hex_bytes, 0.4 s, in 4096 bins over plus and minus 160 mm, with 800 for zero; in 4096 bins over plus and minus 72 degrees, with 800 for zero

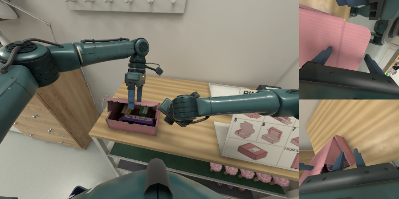R 86 405 336, -4 82 58, 80 37 -47, 30. L -58 339 347, -8 87 -48, -17 -49 -86, 100. Base. Head 3 43. Camera 1403, 0 68 73, 100 0 0

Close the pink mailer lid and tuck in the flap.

96E704AB580F67EA75BA77F880086D83D7FF803168800800800800800
